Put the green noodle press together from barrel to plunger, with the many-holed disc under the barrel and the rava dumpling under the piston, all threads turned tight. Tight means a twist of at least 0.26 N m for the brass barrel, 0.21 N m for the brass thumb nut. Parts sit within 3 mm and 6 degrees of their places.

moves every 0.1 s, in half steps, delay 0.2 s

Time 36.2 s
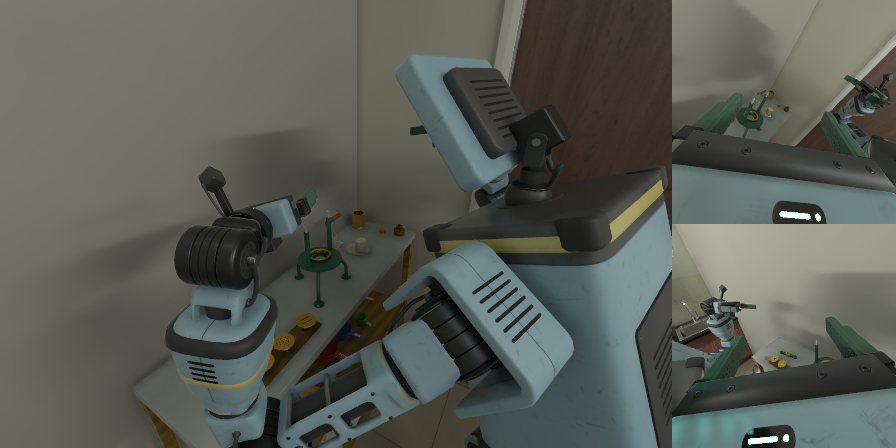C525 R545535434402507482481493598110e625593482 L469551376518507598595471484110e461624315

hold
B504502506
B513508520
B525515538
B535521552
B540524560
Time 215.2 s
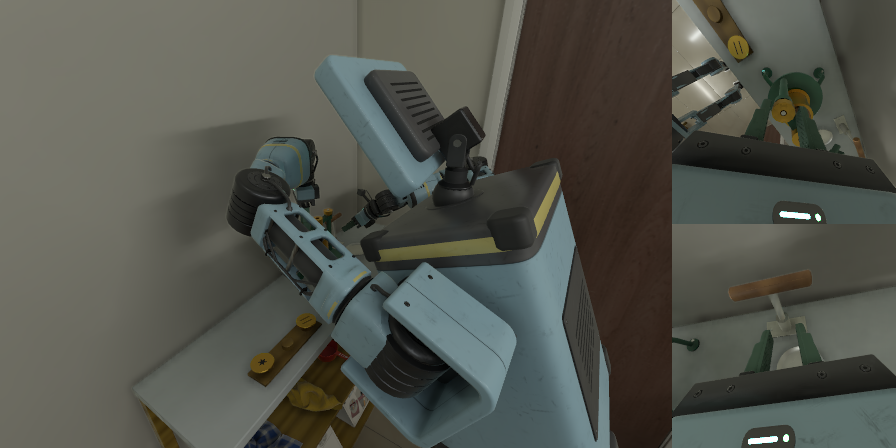C525 R502638522433564538549500587033e612578499 L471599449500600500457500590036e459550373

L498500501502434499500
L497500499500476500500
hold
L500500500500500500493
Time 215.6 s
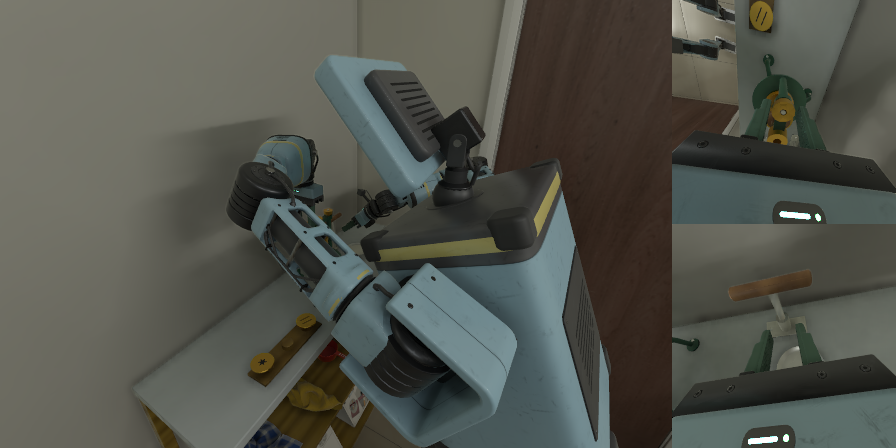C525 R502638522433564538549500587033e612578499 L471599449500600500419500559036e459548373

hold
L498500501500500500493
L498500501
L498500501500508500493
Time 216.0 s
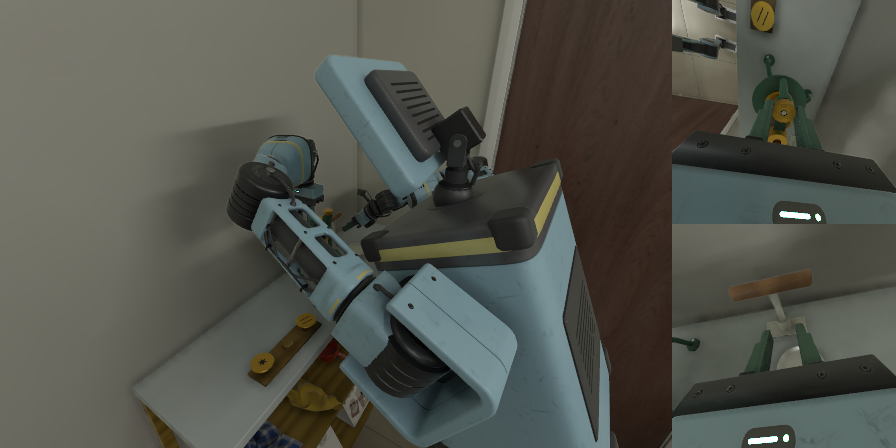C525 R502638522433564538549500587033e612578499 L471599449500600500419500558028e459548373

L498500501500546500504
L498500501500586500500
L498500501500604500500
L498500501500608500500
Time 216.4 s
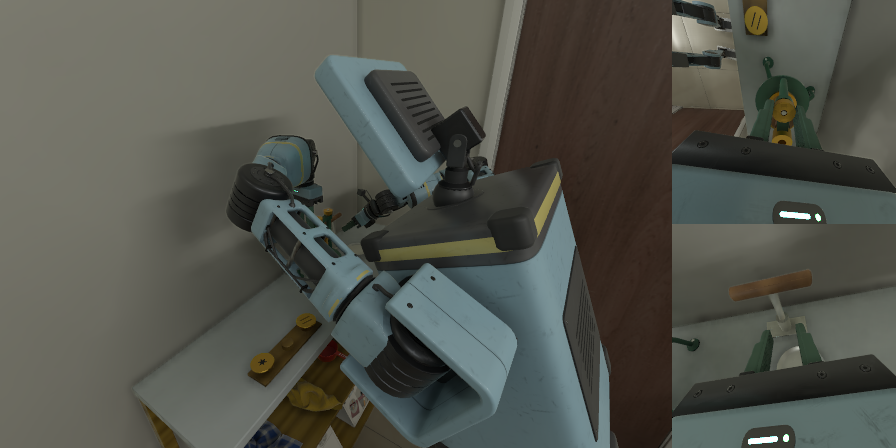C525 R502638522433564538549500587033e612578499 L471599449500600500441500581028e459549373

L498500501498610501500
L498500501498610501500
L498500501498610501500e498508501
L498500501498608501500
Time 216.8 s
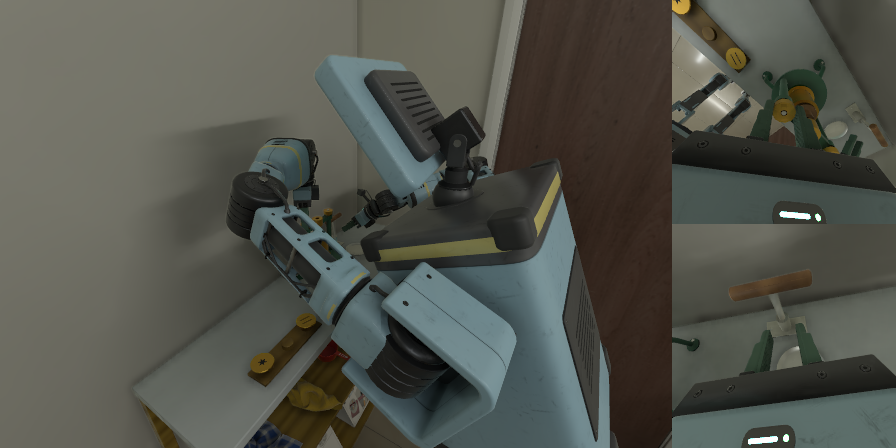C525 R502638522433564538549500587033e612578499 L471599449500600500508500600028e457552373

L498500501498608501500
L498500501498610501500
L500500500498610501500
L500500500498608501500
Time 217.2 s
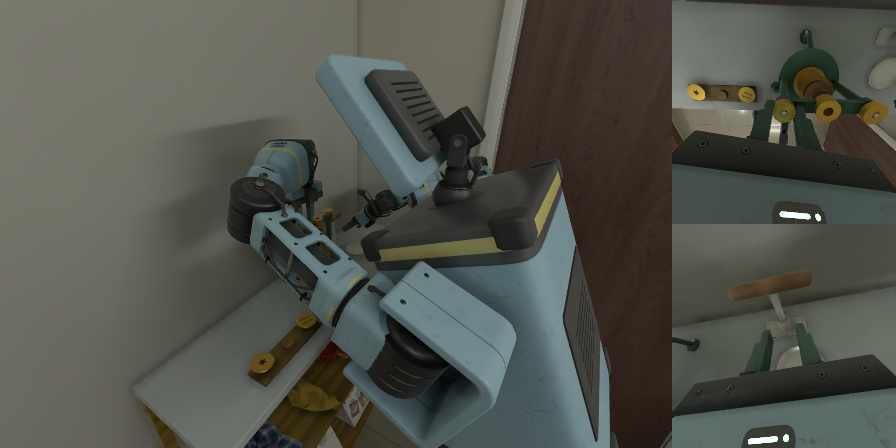C525 R502638522433564538549500587033e612578499 L471599449501600501583499555028e456555374

L500500500498608501500
L500500500498610501500
L500500500498610501500
L500500500499610503500
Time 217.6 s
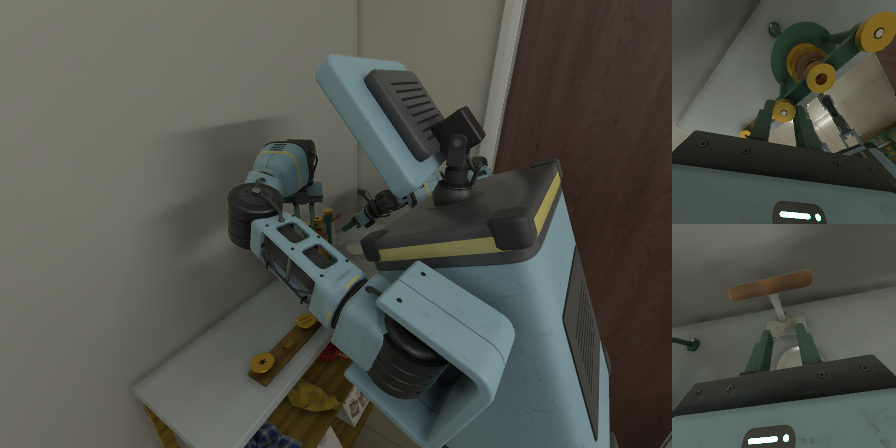C525 R502638522433564538549500587033e612578499 L471599449501600500598499478028e456558374

L500500500499610503500
L500500500499608503500
L500500500500608500500
L500500500500608500500
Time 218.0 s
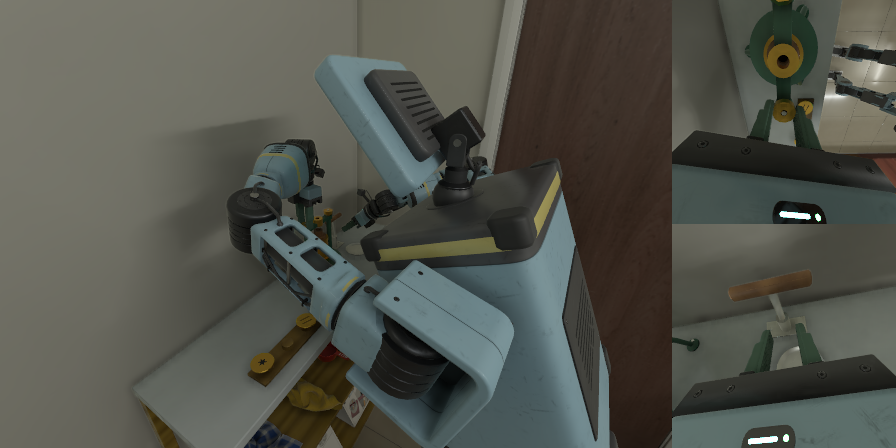C525 R502638522433564538549500587033e612578499 L471599449501600500552500415028e455560375

L500500500500596500500
L500500500500584500500
L501500502500578500504
L500500500500570500500
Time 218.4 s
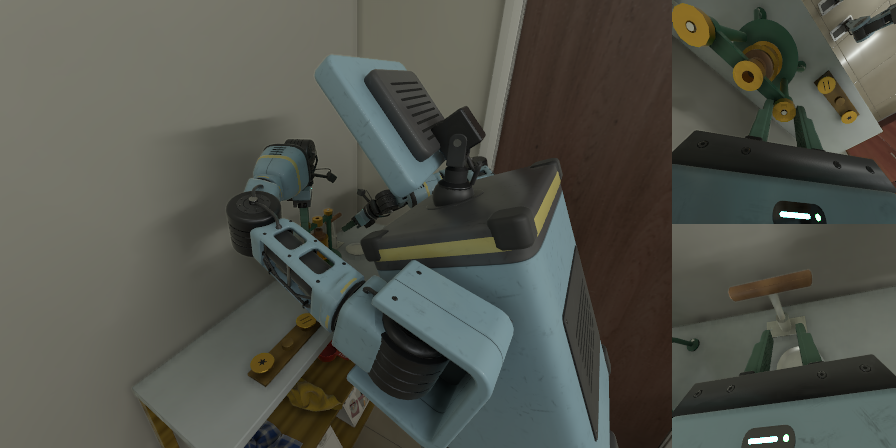C525 R502638522433564538549500587033e612578499 L471599449501600500487500401031e455562375

L500500500500544500504
hold
L500500500500504500500
L500500500500500500504
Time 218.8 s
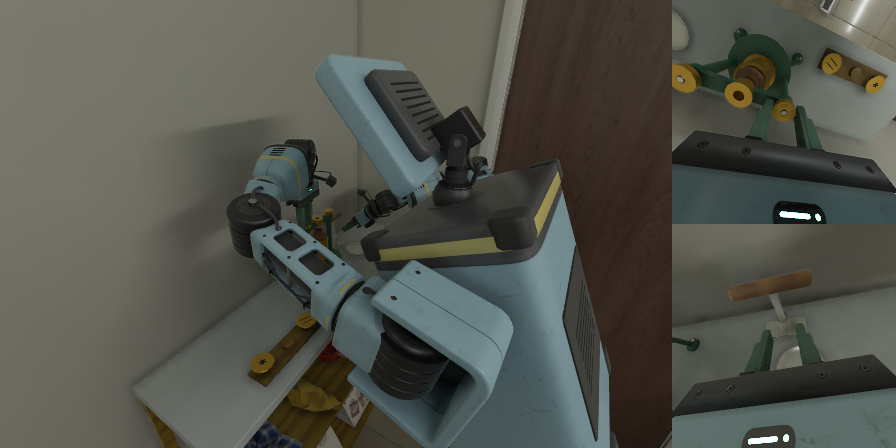C525 R502638522433564538549500587033e612578499 L471599449501600500455500411030e455563375

hold
hold
L500500500500528500500
L500500500500558500500
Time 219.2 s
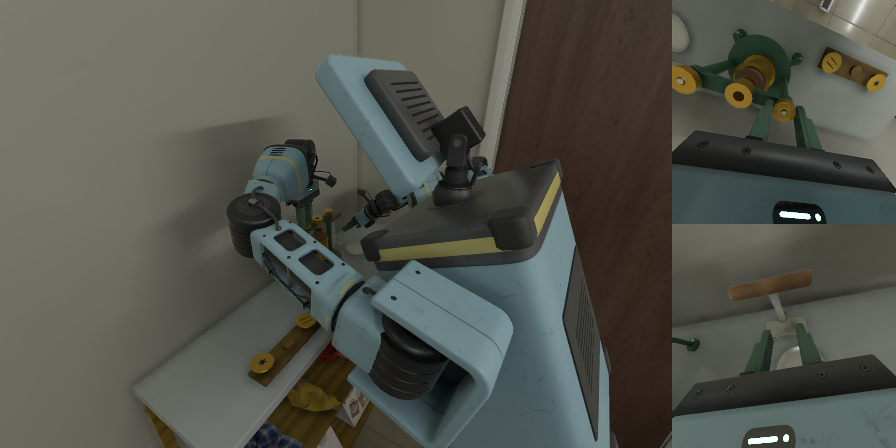C525 R502638522433564538549500587033e612578499 L471599449501600500455500411029e455563375

L500500500500570500500
L500500500500572500500
L500500500500574500500
L500500500500568500504
